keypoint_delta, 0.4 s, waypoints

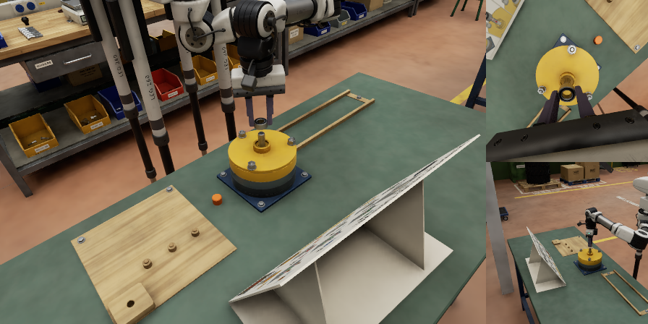R 8 413 661, 1 100 0, -100 1 -1, 31. Base. Camera 591, -5 63 78, 100 8 0

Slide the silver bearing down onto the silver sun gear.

R500521500489500500512500500
